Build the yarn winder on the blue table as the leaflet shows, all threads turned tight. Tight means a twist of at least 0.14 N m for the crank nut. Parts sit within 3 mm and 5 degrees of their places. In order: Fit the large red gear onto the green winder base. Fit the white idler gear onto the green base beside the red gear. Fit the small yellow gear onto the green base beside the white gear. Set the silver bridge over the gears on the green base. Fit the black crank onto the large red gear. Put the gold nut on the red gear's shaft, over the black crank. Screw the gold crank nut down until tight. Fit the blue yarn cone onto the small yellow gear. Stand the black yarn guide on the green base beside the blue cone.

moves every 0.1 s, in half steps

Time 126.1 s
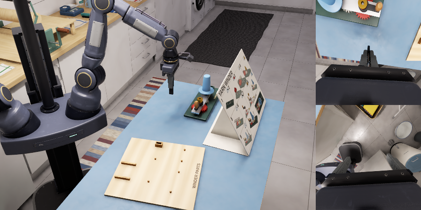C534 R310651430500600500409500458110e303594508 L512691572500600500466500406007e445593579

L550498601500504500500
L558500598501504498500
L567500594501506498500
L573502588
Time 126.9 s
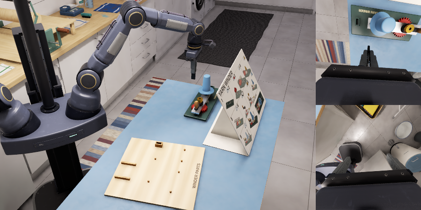C534 R310651430500600500409500458110e303594508 L540693604499600500461499408007e474609578

L599526526501504498500
L595538513501504498500
L573544502
L545544497
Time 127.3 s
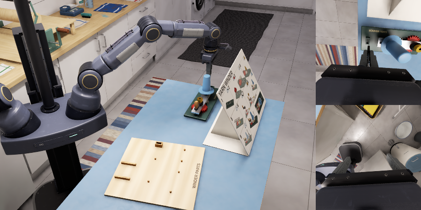C534 R310651430500600500409500458110e303594508 L561701608499600500458500409007e489627582

L519532500501500498500
hold
hold
hold
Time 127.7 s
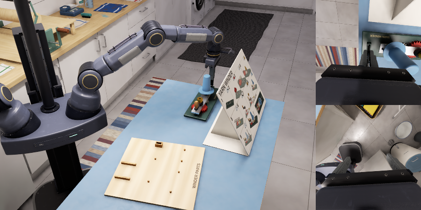C534 R310651430500600500409500458110e303594508 L564705608500600500458500409007e491631582

hold
hold
L496498499
hold
hold
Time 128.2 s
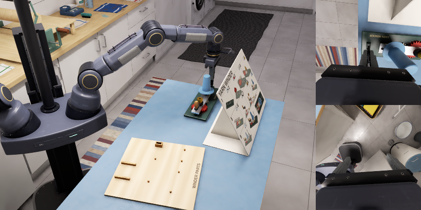C534 R310651430500600500409500458110e303594508 L563705608500600500458500409007e491630582

hold
L499502502
L499506502
L499510502
L497510501
